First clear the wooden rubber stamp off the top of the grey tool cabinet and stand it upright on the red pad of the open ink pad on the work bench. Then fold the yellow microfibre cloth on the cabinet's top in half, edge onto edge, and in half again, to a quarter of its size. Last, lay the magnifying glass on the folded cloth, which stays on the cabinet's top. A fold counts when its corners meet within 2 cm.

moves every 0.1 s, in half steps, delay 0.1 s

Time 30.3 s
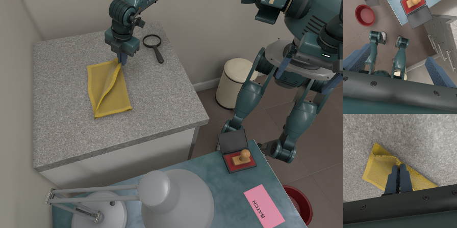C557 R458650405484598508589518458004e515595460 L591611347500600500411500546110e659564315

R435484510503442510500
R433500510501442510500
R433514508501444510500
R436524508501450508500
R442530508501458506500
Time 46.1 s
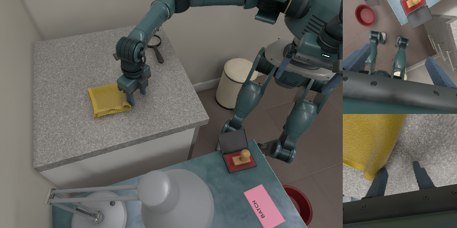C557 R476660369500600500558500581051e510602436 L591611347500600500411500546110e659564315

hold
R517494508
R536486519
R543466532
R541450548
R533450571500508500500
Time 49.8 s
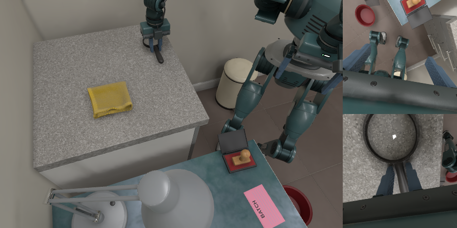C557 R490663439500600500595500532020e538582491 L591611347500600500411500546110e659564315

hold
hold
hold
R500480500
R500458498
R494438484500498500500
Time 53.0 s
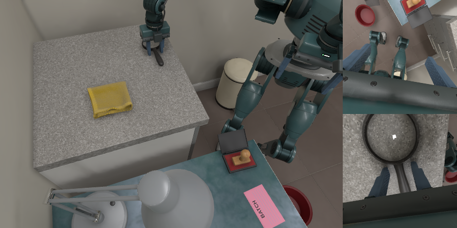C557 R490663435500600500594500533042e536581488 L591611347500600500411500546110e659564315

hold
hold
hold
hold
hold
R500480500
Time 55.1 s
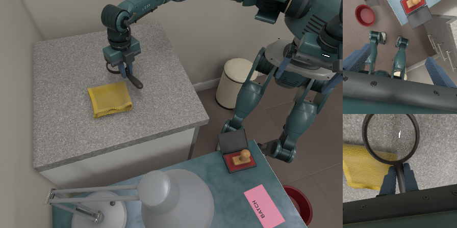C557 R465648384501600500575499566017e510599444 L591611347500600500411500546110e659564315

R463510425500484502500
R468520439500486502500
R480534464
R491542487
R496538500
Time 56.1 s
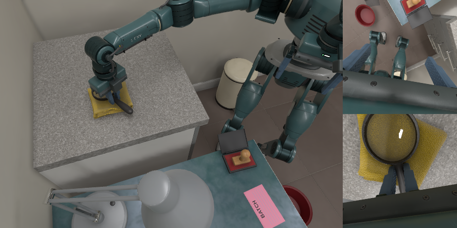C557 R456658366500600500566500575017e511603417 L591611347500600500411500546110e659564315

hold
R500500500500500500518
hold
hold
hold
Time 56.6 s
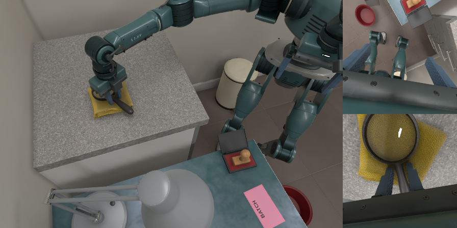C557 R456658366500600500565500576032e511603417 L591611347500600500411500546110e659564315

R500498500
R500480500
R502458502500500500513
R513430507
R523414512500500500528
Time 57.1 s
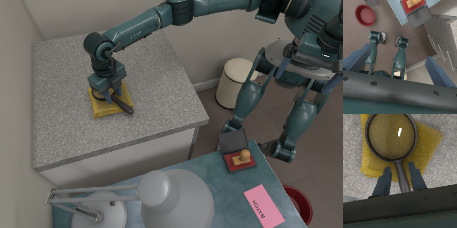C557 R456654367500600500565500576039e511601418 L591612347500600500411500546110e659564315

R534410517
R540416520500500500519
R534436519
R523458514
R513480505
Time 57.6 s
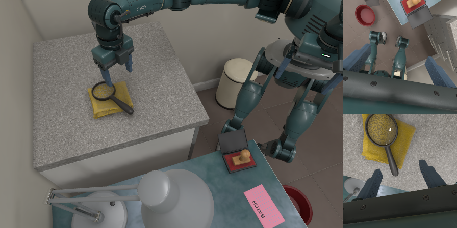C557 R464632371499600500565500576075e509595428 L591611347500600500411500546110e659564315

hold
hold
R500500500
hold
hold
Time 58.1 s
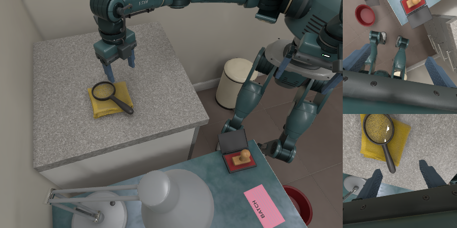C557 R466630371500600500565500576075e509595429 L591611347500600500411500546110e659564315

hold
hold
hold
hold
hold
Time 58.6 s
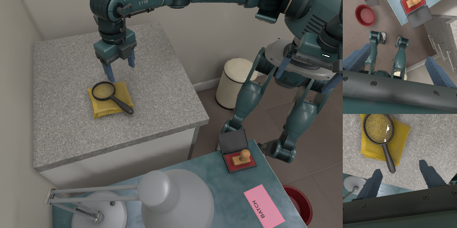C557 R466630371500600500565500576075e509595429 L591611347500600500411500546110e659564315

done
